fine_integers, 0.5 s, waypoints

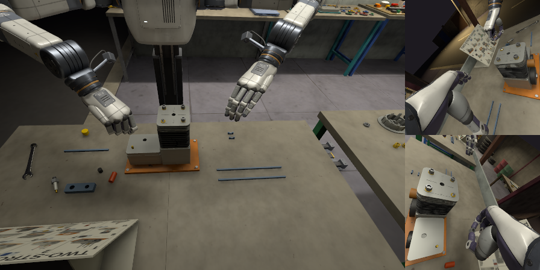R 586 -92 219, 3 0 -100, 56 83 2, 1, tips 18 34 106, 18 57 108, 6 44 63, -10 42 56, -22 42 50. L 547 252 272, 12 -12 -98, -69 70 -17, 96, tips 15 19 119, 21 -112 121, 4 -112 122, -12 -113 118, -28 -111 98. Base. Camera 993 80 626, -69 10 -72, 9 99 5
58633,-9239,21925,9117,29798,156,137,1757,3433,10591,1844,5697,10789,624,4444,6305,-1046,4227,5598,-2212,4196,5048,54695,25222,27205,-11621,28352,-2468,9600,1523,1857,11928,2076,-11197,12061,412,-11216,12196,-1240,-11275,11828,-2799,-11050,9800,0,0,0

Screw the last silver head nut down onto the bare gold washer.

55288,-322,26162,3185,31182,91,0,1849,4139,10262,1959,5026,10450,625,4401,6308,-1067,4247,5587,-2155,4149,5074,54706,25237,27190,-11622,28352,-2477,9600,1521,1879,11906,2074,-11194,12064,414,-11218,12191,-1237,-11289,11823,-2835,-11033,9754,-2,0,-1
